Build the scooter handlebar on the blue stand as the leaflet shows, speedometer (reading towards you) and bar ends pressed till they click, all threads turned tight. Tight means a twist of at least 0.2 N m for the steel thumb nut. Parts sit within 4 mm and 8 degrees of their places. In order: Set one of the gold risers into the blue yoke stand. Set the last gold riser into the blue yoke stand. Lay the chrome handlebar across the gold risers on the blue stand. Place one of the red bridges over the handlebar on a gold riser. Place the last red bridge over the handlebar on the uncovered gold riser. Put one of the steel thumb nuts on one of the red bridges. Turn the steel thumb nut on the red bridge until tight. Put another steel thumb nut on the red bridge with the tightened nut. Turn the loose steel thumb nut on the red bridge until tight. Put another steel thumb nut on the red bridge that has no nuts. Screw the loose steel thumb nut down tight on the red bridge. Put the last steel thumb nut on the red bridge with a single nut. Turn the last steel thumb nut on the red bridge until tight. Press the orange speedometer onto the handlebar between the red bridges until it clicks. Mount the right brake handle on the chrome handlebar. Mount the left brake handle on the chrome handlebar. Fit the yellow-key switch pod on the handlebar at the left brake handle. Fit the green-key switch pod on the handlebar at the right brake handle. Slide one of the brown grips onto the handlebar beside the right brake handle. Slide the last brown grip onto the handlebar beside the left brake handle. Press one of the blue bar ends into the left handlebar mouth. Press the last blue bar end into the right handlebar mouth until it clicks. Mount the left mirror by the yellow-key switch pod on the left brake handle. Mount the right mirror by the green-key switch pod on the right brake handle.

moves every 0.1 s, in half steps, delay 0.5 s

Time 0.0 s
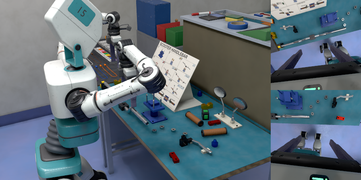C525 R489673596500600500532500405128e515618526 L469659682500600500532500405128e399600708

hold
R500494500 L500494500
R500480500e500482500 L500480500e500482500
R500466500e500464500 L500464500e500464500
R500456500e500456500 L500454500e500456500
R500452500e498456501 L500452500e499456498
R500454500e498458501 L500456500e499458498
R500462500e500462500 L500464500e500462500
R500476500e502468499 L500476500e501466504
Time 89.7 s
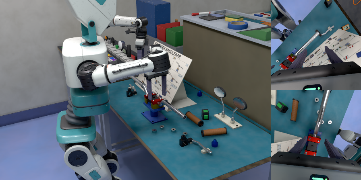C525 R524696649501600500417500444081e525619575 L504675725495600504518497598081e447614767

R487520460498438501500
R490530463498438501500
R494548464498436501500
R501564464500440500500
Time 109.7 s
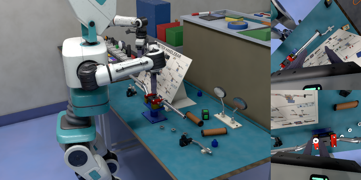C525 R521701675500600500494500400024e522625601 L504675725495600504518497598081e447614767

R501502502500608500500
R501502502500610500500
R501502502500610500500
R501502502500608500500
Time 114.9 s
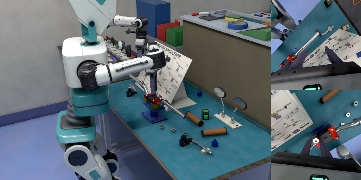C525 R521701675500600500490500400034e522625600 L504675725495600504517497598081e447614767

R500502500500486500500
R500502500500542500500e498488501
R500502500500588500500
R500502500500606500500
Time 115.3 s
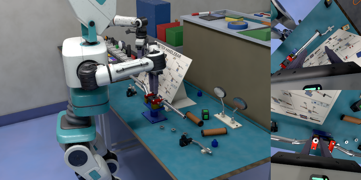C525 R521701675500600500566500425030e522627600 L504675725495600504517497598081e447614767

R500502500500608500500
R500502500500608500500
R500502500500608500500
R500502500500608500500
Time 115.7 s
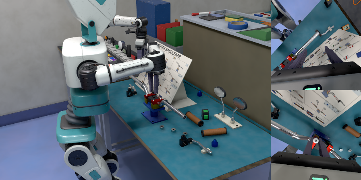C525 R521701675500600500569500428024e522626600 L503676725495600504517497598081e447614767

R500502500500608500500
R501502502500608500500
R501502502500608500500
R501502502500608500500
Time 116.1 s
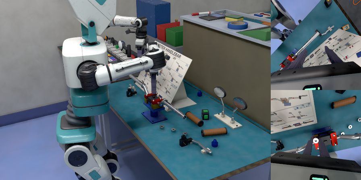C525 R521701675500600500484500401024e522624601 L504675725495600504517497598081e447614767

R501502502500610500500
R501502502502610499500e496482501
R501502502502608499500
R501502502500608500500
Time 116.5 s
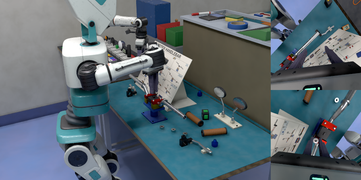C525 R521701675500600500423500437024e521623601 L503675725495600504518497598081e447614767

R503502501500608500500
R503502501502608499500
R503502501502608499500
R503502501500608500500
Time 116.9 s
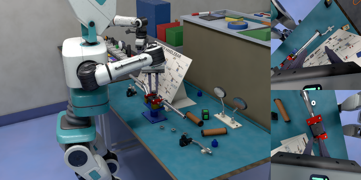C525 R521701675500600500403500525024e521619601 L503675725495600504518497598081e447614767

R503502501500608500500
R503502501500608500500
R503502501500608500500
R503502501500610500500e489474506
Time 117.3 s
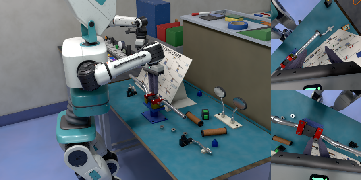C525 R521701675500600500453500588024e520616602 L503675725495600504517497598081e447614767

R502502499500610500510
R502502499499608498500
R502502499499600498500
R502502499500562500500
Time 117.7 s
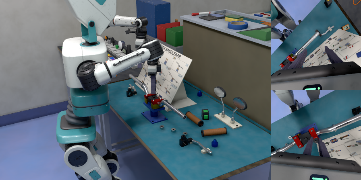C525 R521701675500600500523500597024e519614603 L503675725495600504518497598081e447614767

R502502499500522500500
hold
hold
hold
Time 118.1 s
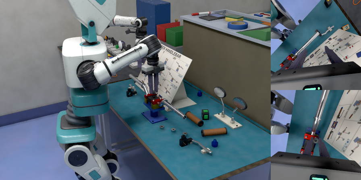C525 R521701675500600500592500540024e516607605 L503675725495600504517497598081e447614767

hold
R500500500500452500500
R500500500500406500500
R500500500500394500500
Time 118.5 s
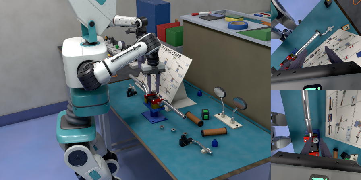C525 R521701675500600500597500522034e515607605 L504675725495600504518497598081e447614767

R500500500500394500500
R500500500500392500500
R500500500500390500500
R502500499500392500500
R500500500500392500500
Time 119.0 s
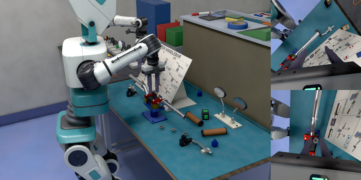C525 R521701675500600500584500555034e517609605 L504675725495600504518497598081e447614767

R500500500500392500500
R500500500500392500500
R500500500500392500500
R500500500500392500500
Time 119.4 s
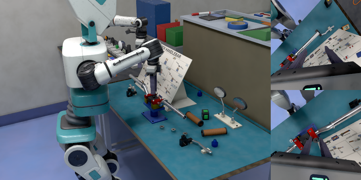C525 R521701675500600500506500600034e519615603 L504675725495600504518497598081e447614767

R500500500500392500500
R500500500500392500500
R500500500500392500500
R500500500500392500500
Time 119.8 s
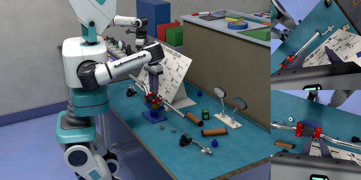C525 R521701675500600500438500579034e520618602 L504675725495600504517497598081e447614767

R500500500500392500500
R500500500500390500500e501504502
R500500500500390500500
R500500500500392500500
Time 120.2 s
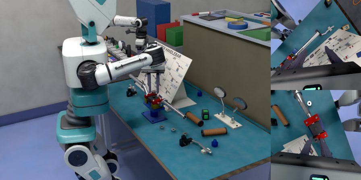C525 R521701675500600500400500497034e521622601 L504675725495600504517497598081e447614767

R500500500500392500500
R500500500500392500500
R498500501498392501500
R500500500497392499466
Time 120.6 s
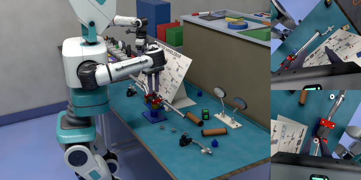C525 R521701675500600500427500431034e522623601 L504676725495600504517497598081e447614767

R500500500500392500500
R500500500500400500500
R500500500500438500500
R500500500500486500500
